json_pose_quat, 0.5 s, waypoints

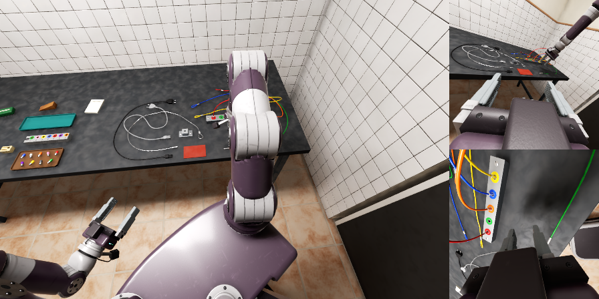R 407 -469 84, 27 -21 -94, -95 9 -29, 36. L 361 86 160, 43 -90 -7, -88 -44 19, 94. Camera -6 -47 810, 40 -36 -84, -66 -75 0
{"right": {"position": [0.407, -0.469, 0.084], "rotation": [0.032, -0.652, 0.738, -0.169], "gripper": 0.036}, "left": {"position": [0.361, 0.086, 0.160], "rotation": [0.417, 0.655, -0.326, 0.539], "gripper": 0.094}}

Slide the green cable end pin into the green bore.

{"right": {"position": [0.363, -0.453, 0.079], "rotation": [0.174, -0.467, 0.867, -0.018]}}
